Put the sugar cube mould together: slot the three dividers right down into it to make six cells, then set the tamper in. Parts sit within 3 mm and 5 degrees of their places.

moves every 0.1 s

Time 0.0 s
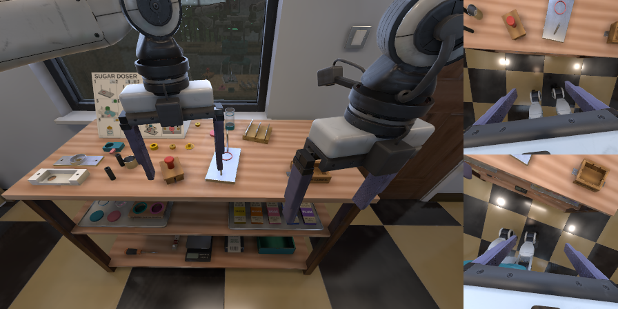C540 R539571297500600500598500519128e606486266 L474568319500600500598500520128e411512279 E489539

hold
B501500495
B503500483
B506500468
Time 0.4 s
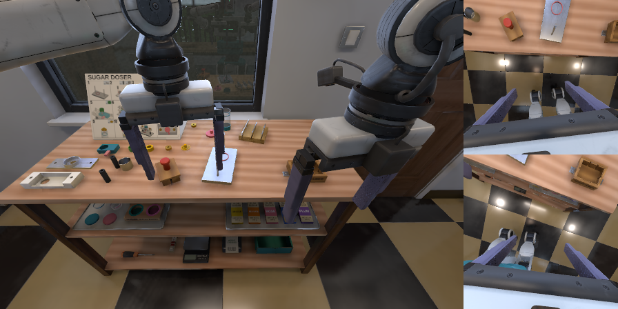C540 R539571297500600500598500519128e605486267 L474568319500600500598500520128e411512278 E489539

R501500500 B508500453
L501500501 B510499442
R501500500 L502500500 B511499435
B512499432
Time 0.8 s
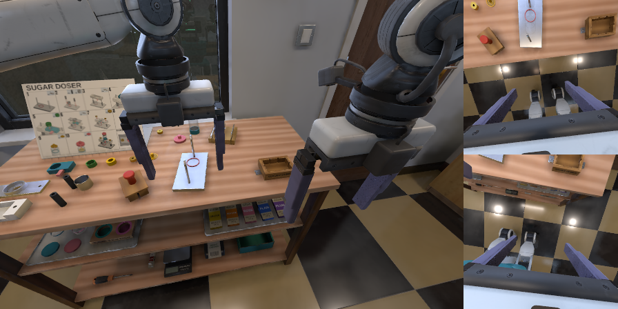C540 R539571297500600500598500519128e604486268 L475568319500600500598500520128e410512276 E489539

B512500434
B511500440
B508499451
B506499464
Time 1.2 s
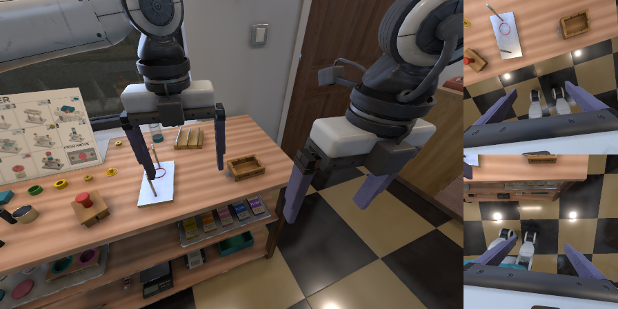C540 R539571297499600500598501519128e605486267 L475568319500600500598500520128e411512278 E489539

L499500500 B503500480
R499500500 L498500500 B504500492
R498500500 B512500491
B525500479
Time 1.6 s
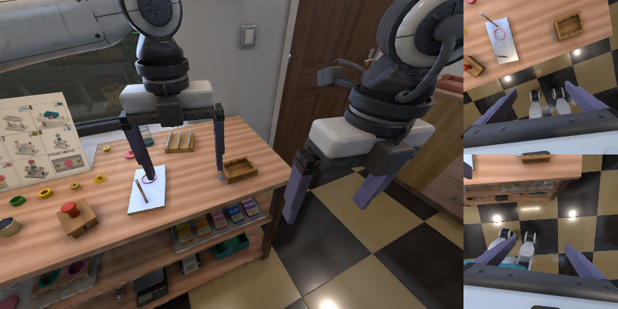C539 R539571297500600500598500519128e606486267 L474568319500600500598500520128e411513278 E489539

R501501502 B539499466
B550498457
B557497452
B559497449
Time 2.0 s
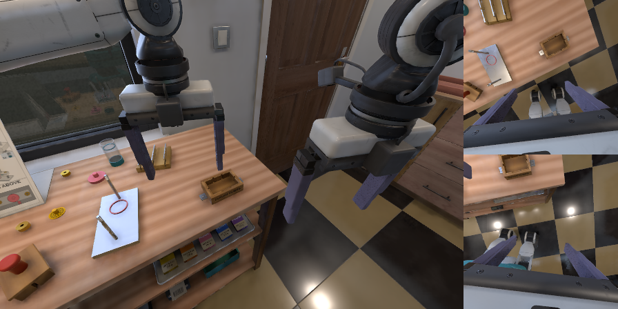C540 R539571297500600500598500519128e605486265 L474568319500600500598500520128e411512274 E489539

L501500500 B559497449
B555498452
B547498459
B536499468
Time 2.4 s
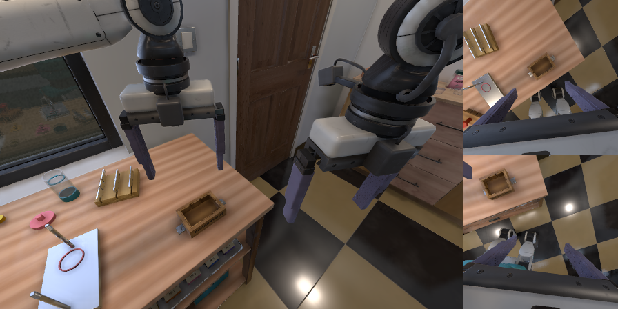C540 R539571297500600500598500519128e606486266 L474568319500600500598500520128e412512279 E489539

B524499479
B510500491
R499499499 L499499499
L499499498
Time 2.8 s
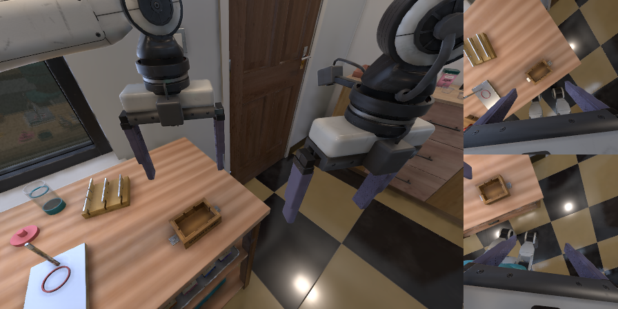C540 R539571297500600500598500519128e606486266 L474568319500600500598500520128e411512279 E489539

hold
hold
hold
hold
E501500
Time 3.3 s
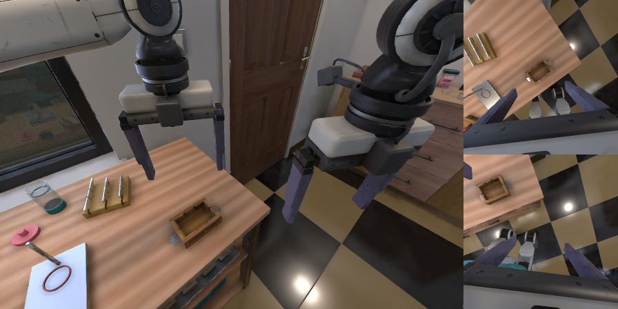C540 R539571297500600500598500519128e606486266 L474568319500600500598500520128e411512279 E489539

E516501
E544502
E577504
E601505
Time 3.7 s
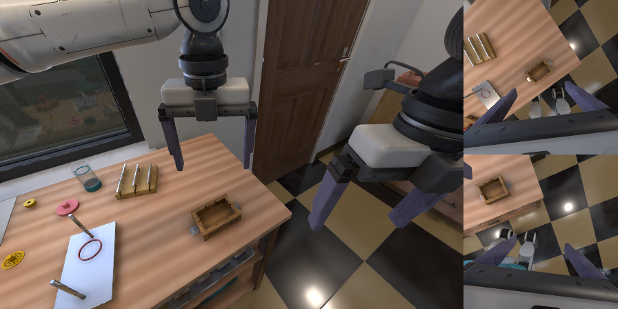C540 R549571290500600500600500504128e610486250 L488568321500600500600500504128e420512292 E497540

E608505
E596505
E566503
hold
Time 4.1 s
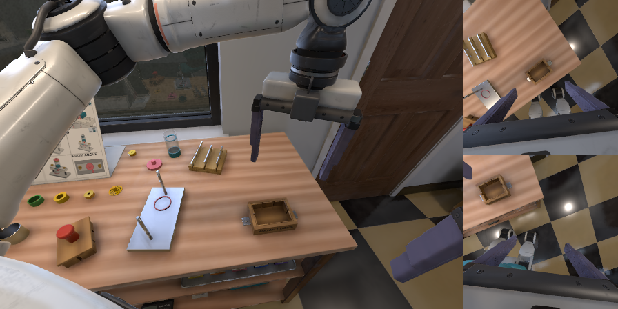C541 R570570263500600500592500461128e608486200 L528567317500600500592500461128e454512320 E523541

hold
hold
hold
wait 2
L497500503
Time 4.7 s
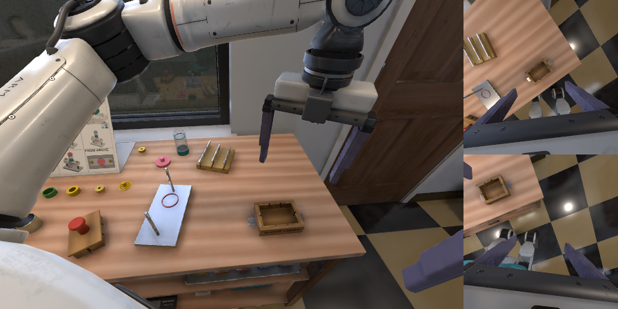C541 R571570261500600500591500458128e607486197 L531567316500600500591500459128e457512321 E524541

L493501508500499500460
L484505519500498500460
L474509531500498500460
L466515540500497500500
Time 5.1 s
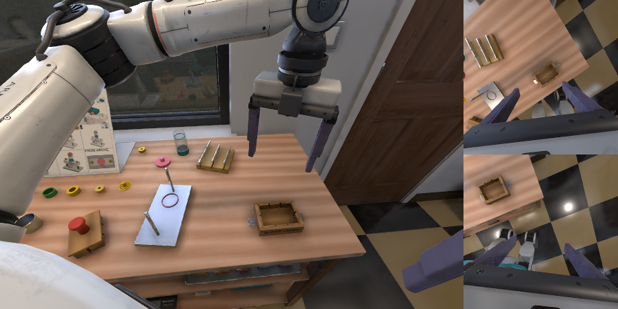C541 R571570261499600500591500458128e607486197 L522570326500600500592500461102e450514323 E524541

L461520545500496500460e464513506
L460522547500496500460e465513504
L460522548500496500460e470514503
L460522547500496501460
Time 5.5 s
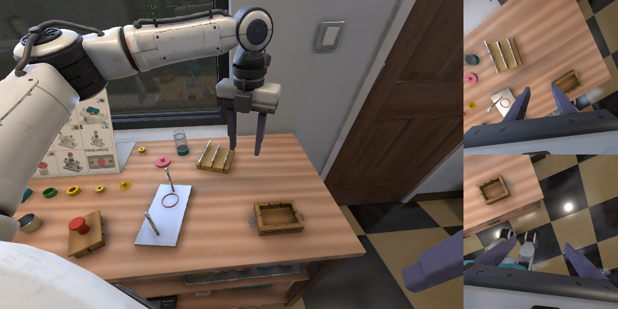C541 R571570261500600500591501458128e607486197 L507579344501600499594499466056e435521325 E524541

L460523547501496501466
L460523547501496500500
L460522547501496500500
L460522547501496500500e490510500
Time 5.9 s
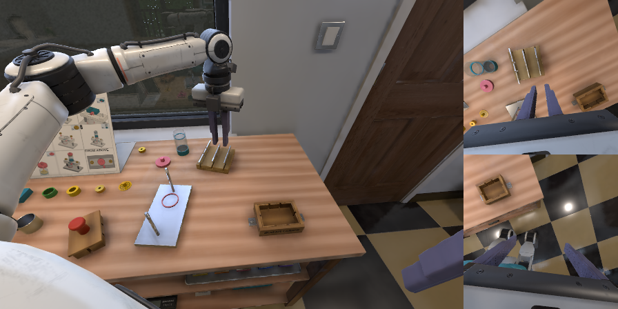C541 R571570261500600500591500458128e607486197 L487590368500600499596499473022e426528325 E524541

L461523546501496500500e494509500
L466522542501496500500e500510501
L472522534501497501500e506511503
L483522522501498501500e506509502
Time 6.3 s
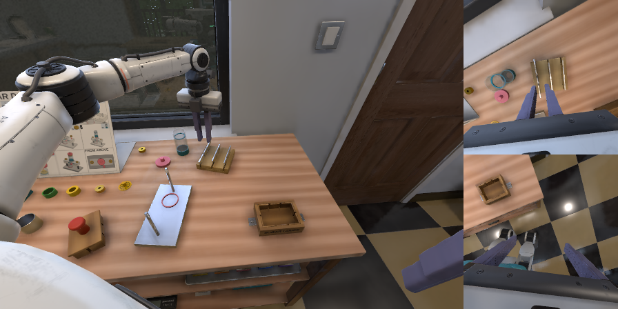C541 R571570261500600500591500458128e607486197 L472600384500600499597500478022e426532326 E524541

L493522510
L498520504
L500517501
L501512500
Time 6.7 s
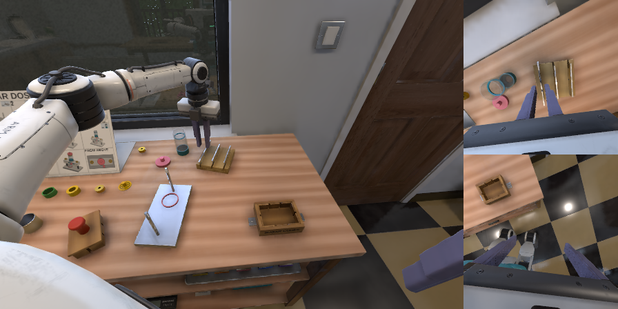C541 R571570261500600500591500458128e607486197 L471608386500600500598500478022e426536326 E524541

L501506500
hold
L500500500
hold
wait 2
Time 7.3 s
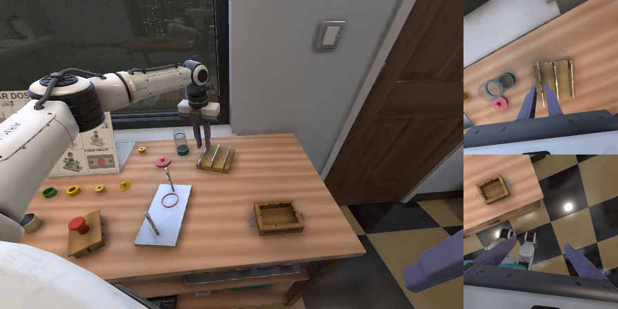C541 R571570261500600500591500458128e607485197 L471609386500600500598500478022e426537326 E524541

L500505500
L501511501
L501515501
L500516501
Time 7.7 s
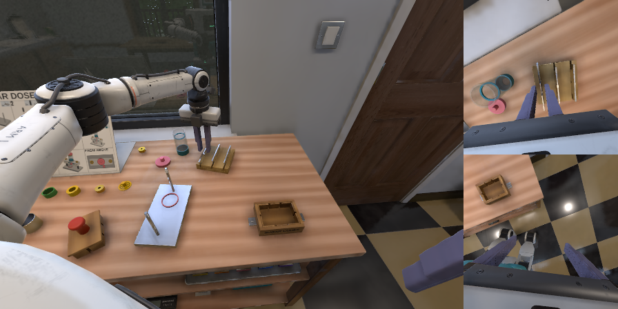C541 R571570261500600500591500458128e607486197 L472613386500600500598500478022e427539326 E524541

L500513501
L500509500
hold
hold
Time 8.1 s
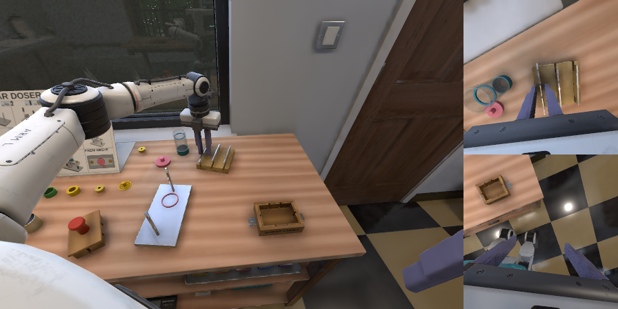C541 R571570261500600500591500458128e607485197 L472617386500600500598500478022e427541326 E524541

L500500500500500500478
hold
hold
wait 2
L500500500
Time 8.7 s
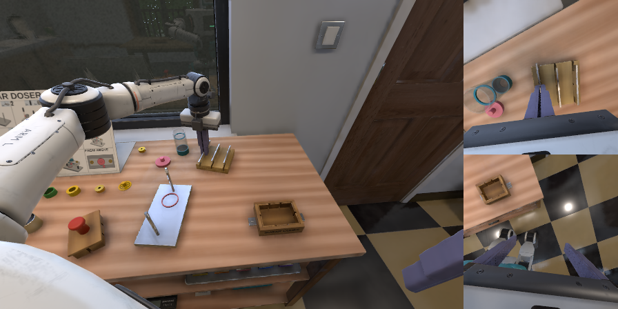C541 R571570261500600500591500458128e607486197 L472617386500600500598500478003e428541326 E524541

hold
hold
hold
L500494500
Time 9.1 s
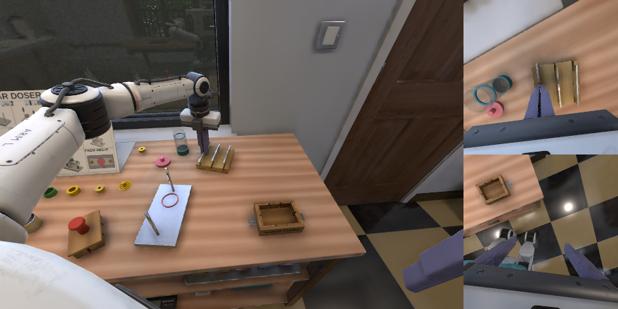C541 R571570261500600500591500458128e607486197 L472617386500600500598500478003e428541326 E524541

L501487499
L503475497500502500500
L508468491500505499500
L517474480500511500500e494484498
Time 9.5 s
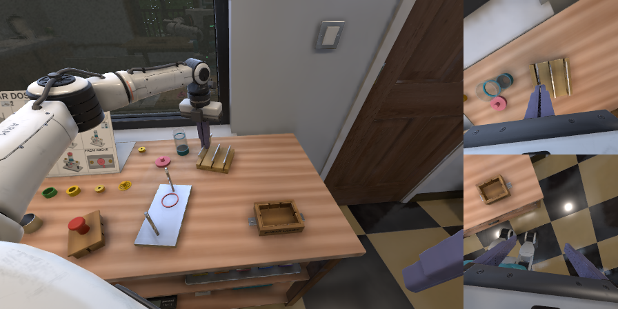C541 R571570261500600500591500458128e607486197 L474606384500600501596500473003e426537326 E524541

L527485469500517500500
L535494461499521500500
L539498457499523500500
L540501455499524500500
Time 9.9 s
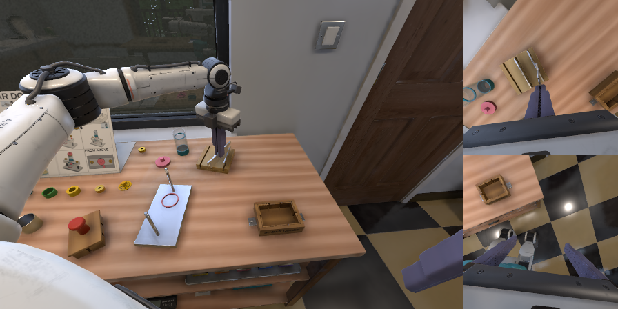C541 R571570261500600500591500458128e607485197 L490604366500600501582501443003e426534326 E524541

L540500455499524500500e514496502
L540500455499524500500
L540500455500525500500
L540500455499525500500
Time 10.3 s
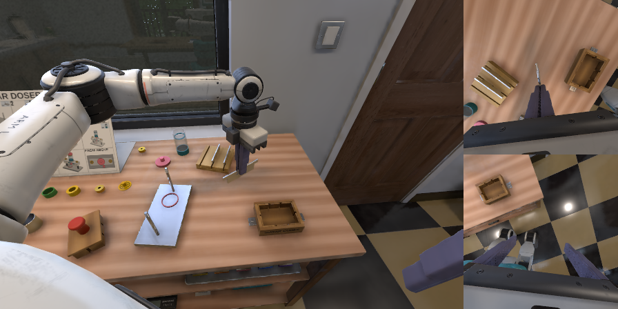C541 R571570261500600500591500458128e607485197 L507604346500600501555501417003e434533327 E524541

L540500455499524499500
L540500455499524499500e532498500
L539500457500523500500e536495498
L534500463500520500500
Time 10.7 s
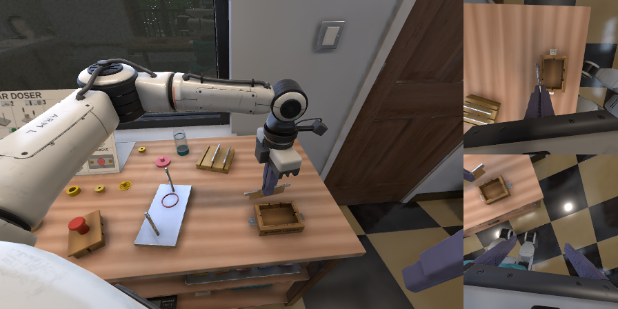C541 R571570261500600500591500458128e607485197 L525604327499600500522501403003e448532327 E524541

L527501470500516499500
L516503482499510499500
L507505492499505500500
L502507498
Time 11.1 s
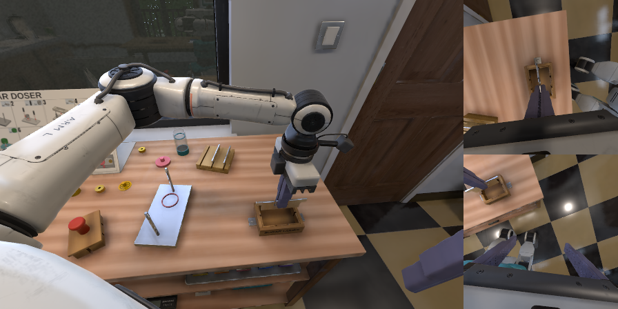C541 R571570261500600500591500458128e607485197 L531605320500600500509500400003e456533326 E524541

L501508500
L500506500
L500504500
hold
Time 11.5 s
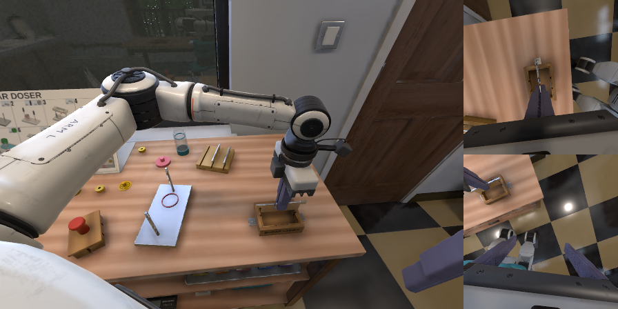C541 R571570261500600500591500458128e607486197 L531608320500600500509500400003e456535326 E524541

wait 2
L499501500
L499503500
L500505499
L500505500
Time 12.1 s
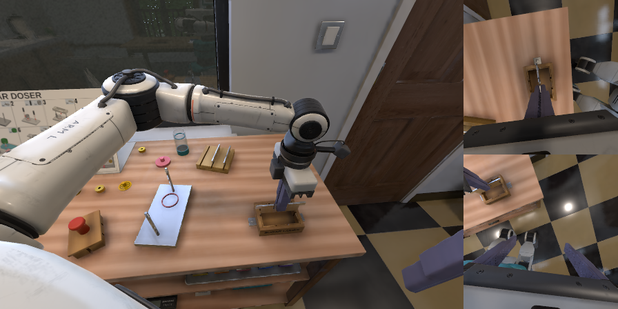C541 R571570261500600500591500458128e607486197 L531609320500600499509500400003e456535326 E524541

L500505500
L500505500
L500505500
L500505500
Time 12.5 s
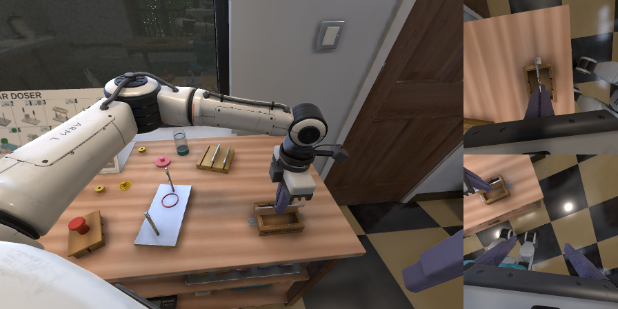C541 R571570261500600500591500458128e607486197 L531611320500600500509500400003e456537326 E524541

L500505500
L500505500
L500506500
L500507500
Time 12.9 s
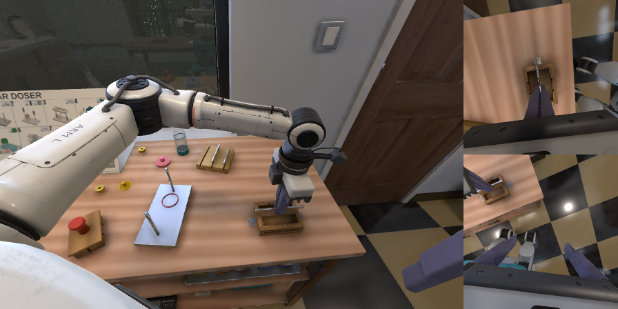C541 R571570261500600500591500458128e607486197 L531613320500600500509500400003e456538326 E524541

L500507500
L500507500
L500508500
L499508500
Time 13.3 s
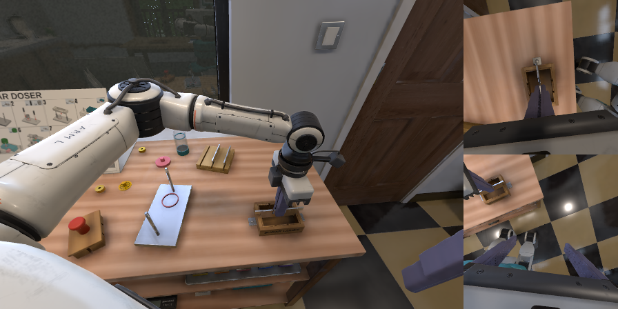C541 R571570261500600500591500458128e607486197 L531615320500600500509500400003e457539326 E524541

L499508500
L500509500
L500508500
hold
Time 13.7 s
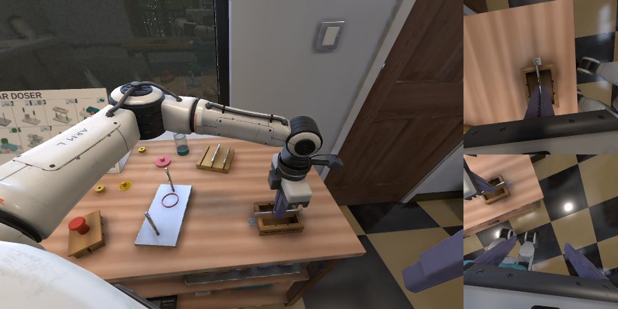C541 R571570261500600500591500458128e607486197 L531618320500600500509500400003e457540326 E524541

hold
hold
L499501500500500500517
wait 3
L500500500
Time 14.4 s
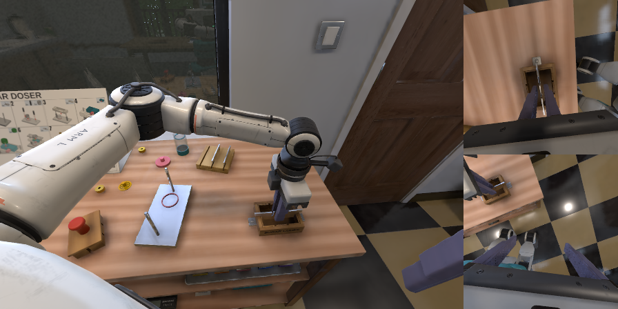C541 R571570261500600500591500458128e607486197 L531618320500600500509500400020e456540326 E524541

hold
hold
hold
L500494500
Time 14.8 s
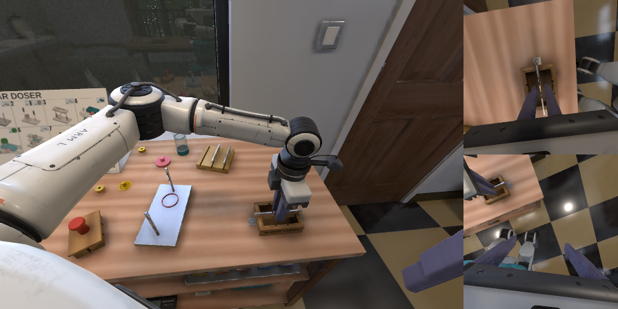C541 R571570261500600500591500458128e607486197 L531618320500600500509500400020e456540326 E524541

L500487501e499489499
L498476504500497500500
L494469510500494500503
L487474523500487500500
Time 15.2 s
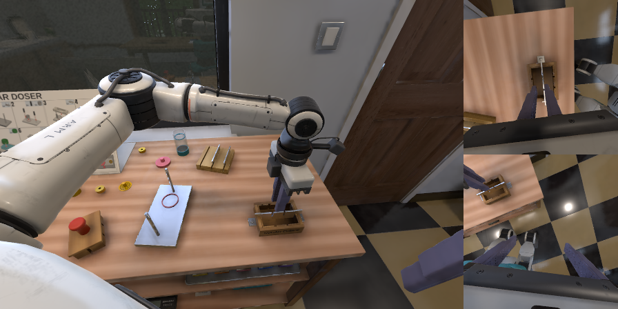C541 R571571261500600500591500458128e607486197 L529607323500600500516500401021e455535326 E524541

L480484536500480500500
L475493545500475500500
L472498550500473500500
L471500552500472500500e482499501
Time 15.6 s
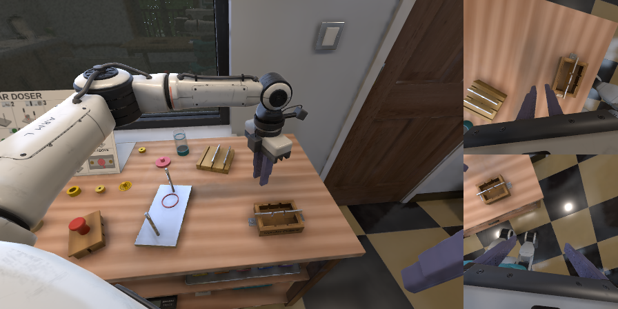C541 R571571261500600500591500458128e607486197 L518604343500600500552499415023e445534327 E524541

L471501552500471500500e485497500
L471500552501471501500e491500500
L471500552501471501500e496501500
L471501552500471500500
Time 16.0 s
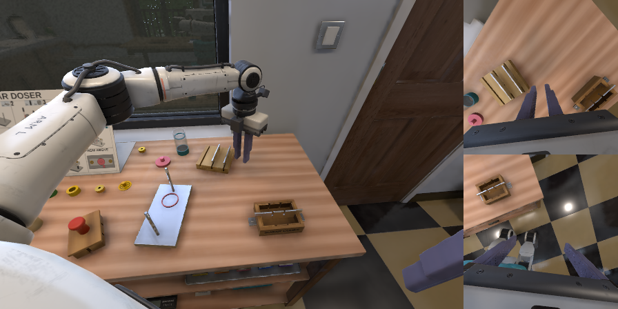C541 R571570261500600500591500458128e607486197 L505604366500600499584500446023e441533327 E524541

L472500551501472500500
L476500544501476500500
L482501534501482500500
L489504521501489501500
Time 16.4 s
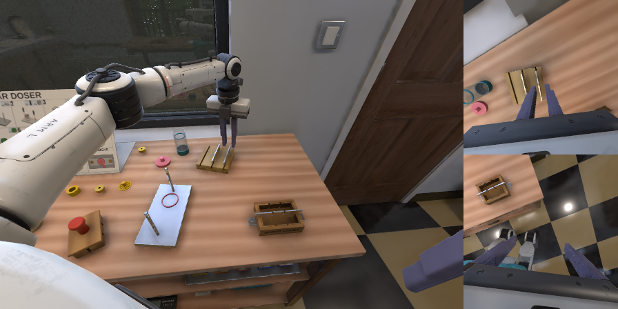C541 R571570261500600500591500458128e607485197 L495604384501600499597499476023e445535327 E524541

L496507510501495501500
L499509504
L500510501
L501508500
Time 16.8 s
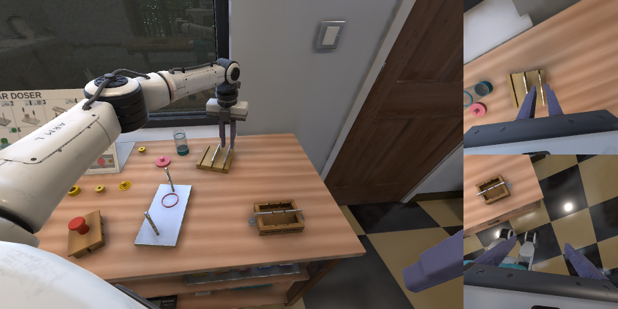C541 R571570261500600500591500458128e607485197 L494608385500600500598500478023e447537327 E524541

L501505500
hold
hold
hold
L500505500
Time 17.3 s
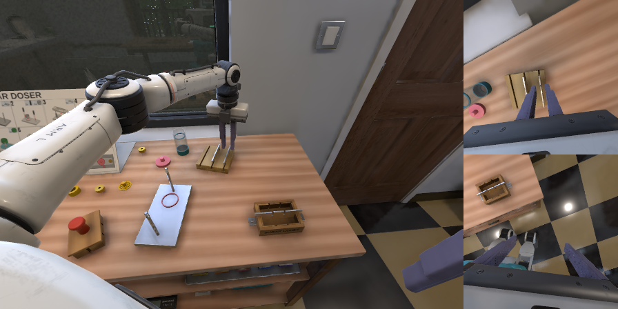C541 R571570261500600500591500458128e607485197 L495609385500600500598500478023e447538327 E524541

L500511500
L500515500
L500516500
L500513500
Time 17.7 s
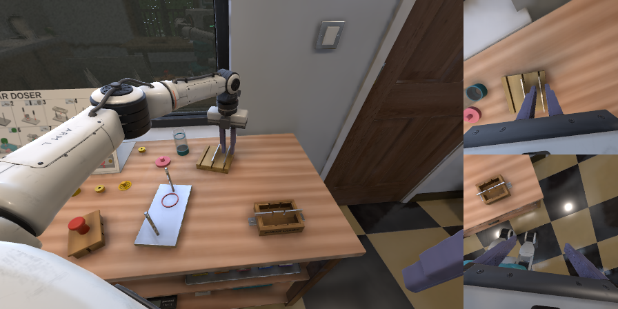C541 R571570261500600500591500458128e607486197 L495615385500600500598500478023e448541327 E524541

L500509500
hold
hold
L500500500500500500477
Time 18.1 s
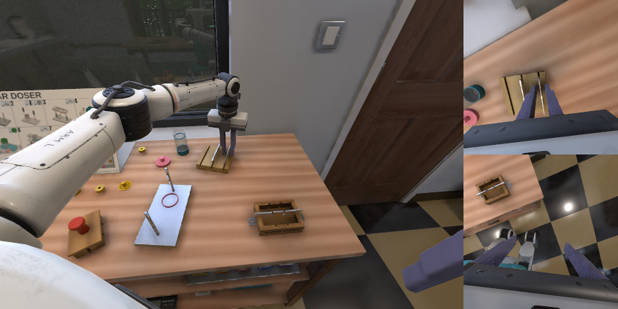C541 R571570261500600500591500458128e607486197 L495617385500600500598500478023e448542327 E524541

hold
L500500500
hold
hold
hold
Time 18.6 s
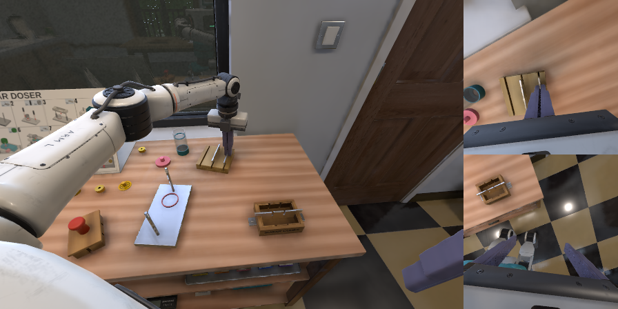C541 R571570261500600500591500458128e607486197 L495617385500600500598500478003e448542327 E524541

L500494500
L500487500
L502476497e495485501
L506469490500499500500e493479500
